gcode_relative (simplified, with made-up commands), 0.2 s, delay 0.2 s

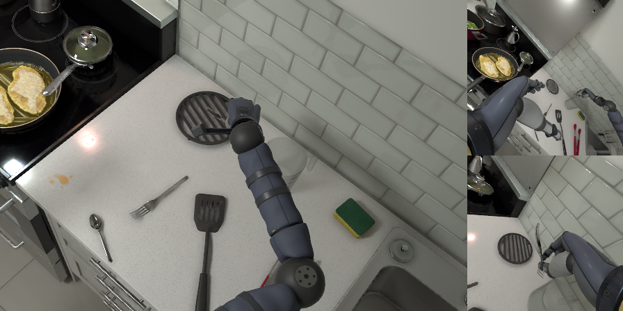R 683 -432 1176, 23 -1 -97, 97 -11 23, 0, tips 15 38 124, 16 55 126, 6 45 63, -10 43 56, -22 42 50. L 540 112 1337, -11 -95 -29, -97 4 25, 96, tips 15 12 123, 21 -106 124, 4 -106 125, -13 -107 122, -28 -104 102. Camera -71 -250 2300, 50 -14 -85, -7 -99 12

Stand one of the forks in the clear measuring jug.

T1 G91 G1 X-5.0 Y-39.4 Z1.5 A6.8 B0.0 C-4.7 S0.5
